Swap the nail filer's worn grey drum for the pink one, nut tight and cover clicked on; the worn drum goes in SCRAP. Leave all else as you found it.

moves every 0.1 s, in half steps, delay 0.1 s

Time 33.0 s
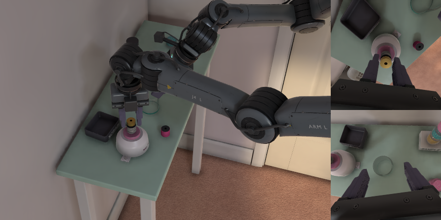C545 R496752523444583502504500600080e605711555 L479751483500600500600500503032e554690432

L500500500502614499500e484494484
L500500500500612500500
L499500498500612500500
L501500502500612500500
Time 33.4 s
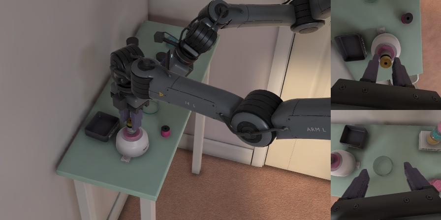C545 R496752523444583502504500600080e605711555 L479751483499600500565500424032e551689429

L500500500500614500500
L500500500499614498500
L500498500499614498500
L500498500500614500500
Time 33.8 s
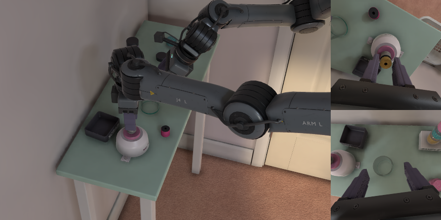C545 R496752523444583502504500600080e605711555 L479751483500600500483500401032e546682429

L500500500500612500500
L500500500499612498500e491472503
L500498500500614500500e497490503
L500500500500614500500e498494501
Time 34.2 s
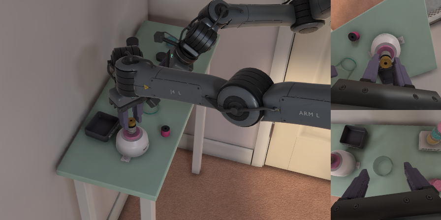C545 R495752523444583502504500600080e605711555 L479751483500600500413500450032e543674430

L500502500500614500500e500498500
L501500502500614500500e500500500
L500500500500614500500e500500500
L500500500500614500500e502504499
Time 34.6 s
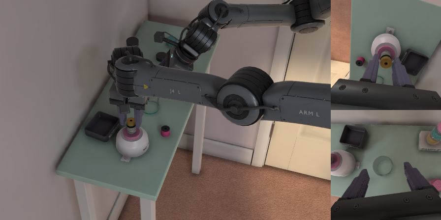C545 R496752523444583502504500600080e605711555 L479751483500600500406500535032e542674430

L500500500500614500500e500498500
L500500500500616500500e499496503
L498500501500616500500e502506499
L500500500500614500500e502504499
